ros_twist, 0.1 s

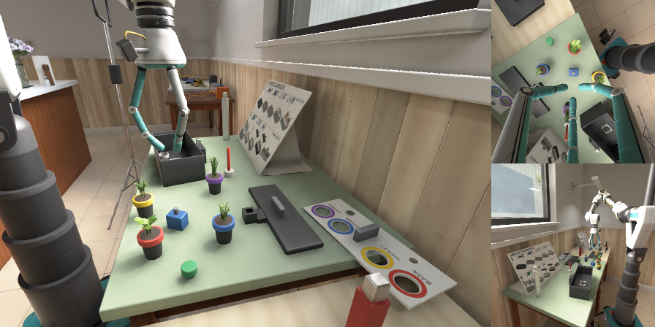R 283 -246 197, 0 0 -100, -17 99 0, 26, tips 0 -19 200, 17 10 199, -17 9 199. Base. Camera 140 -704 362, 53 74 -41, 82 -58 1

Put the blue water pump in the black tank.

twist: {linear: {x: -0.020, y: -0.019, z: -0.210}, angular: {x: -0.01, y: 0.01, z: -0.06}}
gripper: {position: 0.026}
thumb: {thumb_x: 0.000, thumb_y: 0.000, thumb_z: 0.000}
index: {index_x: 0.000, index_y: 0.000, index_z: 0.000}
middle: {middle_x: 0.000, middle_y: 0.000, middle_z: 0.000}
cmd_vel: {linear: {x: 0.000, y: 0.000}, angular: {z: 0.00}}
